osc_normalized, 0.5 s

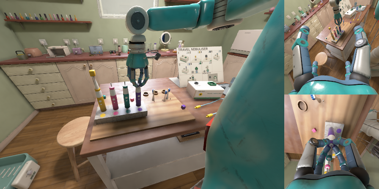R 392 -336 164, 0 0 -100, -30 96 0, 14, tips 0 -14 122, 14 0 122, 0 13 123, -14 0 122. L 398 173 420, 14 -91 -40, -86 -31 40, 126, tips 0 73 123, 73 0 123, 0 -73 123, -73 0 123. Base. Head -49 33. Camera 134 -67 349, 55 -63 -55, -75 -66 0

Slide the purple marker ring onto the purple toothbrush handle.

[0.000, 0.000, 0.000, 0.000, 0.000, 0.000, 0.66, 0.000, -0.124, 0.054, 0.165, 0.006, 0.091, 0.006, 0.171, 0.094, -0.168, 0.006, 0.091, 0.000, 0.000, 0.000, 0.000, 0.000, 0.000, -1.00, 0.000, 0.000, 0.000, 0.000, 0.000, 0.000, 0.000, 0.000, 0.000, 0.000, 0.000, 0.000, 0.000, 0.000, 0.000, 0.000, 0.000]
